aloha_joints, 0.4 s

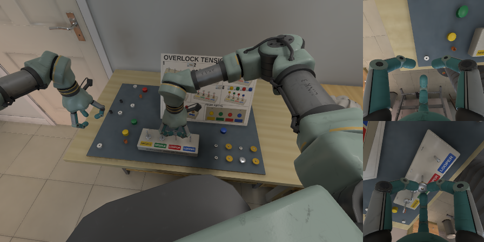R joints 88 29 -110 103 -121 82 78, 472 -124 98, 0 0 -100, -90 44 0, 19, tips 0 -20 133, 14 8 132, -15 9 133. L joints 86 25 -99 67 -118 94 -76, 613 185 139, 0 0 -100, 0 -100 0, 36, tips 0 26 133, 23 -13 133, -22 -13 133. Torso joints 397. Base. Head -18 51. Camera 99 -24 665, 59 -20 -79, -32 -95 0
[1.499, 0.439, -1.720, 1.162, -2.056, 1.641, -1.335, 0.25, 0.000, 0.026, 0.133, 0.023, -0.013, 0.133, -0.022, -0.013, 0.133, 1.528, 0.506, -1.922, 1.796, -2.113, 1.436, 1.362, 0.14, 0.000, -0.020, 0.133, 0.014, 0.008, 0.132, -0.015, 0.009, 0.133, 0.397, 0.000, 0.000, 0.000, -0.321, 0.898]

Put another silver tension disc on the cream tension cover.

[1.499, 0.438, -1.720, 1.162, -2.056, 1.641, -1.335, 0.25, 0.000, 0.027, 0.133, 0.023, -0.013, 0.133, -0.023, -0.013, 0.133, 1.514, 0.505, -1.925, 1.788, -2.121, 1.427, 1.363, 0.03, 0.000, -0.014, 0.130, 0.007, 0.003, 0.127, -0.008, 0.004, 0.128, 0.397, 0.000, 0.000, 0.000, -0.321, 0.898]
